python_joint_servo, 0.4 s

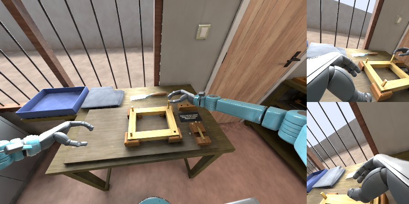R joints 69 54 -86 81 -3 19 151, 595 -188 163, 6 94 -34, 100 -6 0, 26, tips 15 26 125, 21 67 126, 5 67 126. L joints -36 98 10 124 6 8 132, 407 230 180, -4 -82 -58, -100 5 0, 56, tips 15 -11 124, 21 -82 126, 4 -82 126. Torso joints 314. Base. Head -9 43. Camera 148 -12 575, 72 -11 -68, -15 -99 0
right.servo_j([1.200, 0.948, -1.492, 1.416, -0.049, 0.327, 2.629])
right.gripper.move(0.026)
right.move_thumb(0.015, 0.026, 0.125)
right.move_index(0.021, 0.067, 0.126)
right.move_middle(0.005, 0.067, 0.126)
left.servo_j([-0.621, 1.712, 0.167, 2.161, 0.104, 0.141, 2.310])
left.gripper.move(0.056)
left.move_thumb(0.015, -0.011, 0.124)
left.move_index(0.021, -0.082, 0.126)
left.move_middle(0.004, -0.082, 0.126)
torso.move(0.314)
base.move(0.000, 0.000, 0.000)
head.move(-0.151, 0.749)

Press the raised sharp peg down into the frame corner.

right.servo_j([1.158, 0.938, -1.466, 1.406, -0.041, 0.330, 2.595])
right.move_middle(0.005, 0.068, 0.126)
left.servo_j([-0.623, 1.713, 0.170, 2.161, 0.105, 0.141, 2.310])
left.move_index(0.021, -0.083, 0.126)
left.move_middle(0.004, -0.083, 0.126)
